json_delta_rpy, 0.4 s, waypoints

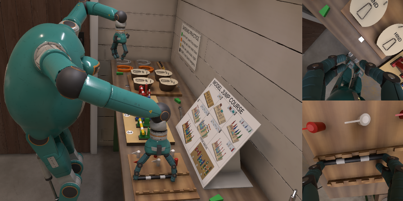R 401 -557 25, 0 -18 -98, 100 -7 2, 118, tips 0 -70 146, 12 70 146, -12 60 148. L 316 332 189, 1 0 -100, 70 -72 1, 28, tips 0 23 145, 12 -22 146, -12 -22 147. Base. Camera 203 -1318 685, 18 89 -42, 98 -16 9

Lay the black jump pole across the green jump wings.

{"right": {"position": {"x": 1.4, "y": 26.9, "z": 43.6}, "rotation": {"roll": 0.7, "pitch": -1.2, "yaw": -7.9}, "grip": 0.80, "thumb": {"thumb_x": 0.0, "thumb_y": 10.5, "thumb_z": 3.0}, "index": {"index_x": 0.0, "index_y": -14.0, "index_z": 2.6}, "middle": {"middle_x": 0.0, "middle_y": -3.2, "middle_z": -0.2}}, "left": {"position": {"x": 0.1, "y": -0.1, "z": 0.6}, "rotation": {"roll": 0.1, "pitch": 0.0, "yaw": -0.3}, "thumb": {"thumb_x": 0.0, "thumb_y": 0.8, "thumb_z": 0.0}, "index": {"index_x": 0.0, "index_y": -0.1, "index_z": -0.1}, "middle": {"middle_x": 0.0, "middle_y": -0.1, "middle_z": -0.1}}, "base": {"forward": -0.2, "left": 0.1, "turn_left": 0.0}}
